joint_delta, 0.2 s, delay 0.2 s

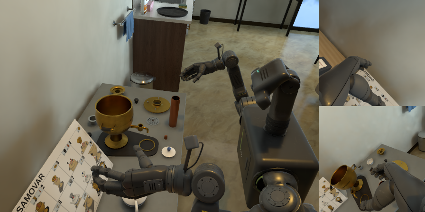R joints -11 51 78 131 90 -91 83, 326 -433 337, 57 68 -45, 68 -71 -21, 77, tips 15 1 124, 21 92 125, 4 93 125, -12 93 122, -28 94 107. L joints 66 46 -8 135 41 -97 117, 490 241 465, 73 -64 -24, -66 -75 -1, 96, tips 15 12 123, 21 -106 124, 4 -106 125, -13 -107 122, -28 -104 102. Torso joints 196. Base. Camera 362 611 921, 8 -80 -60, -99 -14 6

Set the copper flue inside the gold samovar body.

R483399438414441560184474t501513500i500493501m500496500r500498500l500498501 B500500500
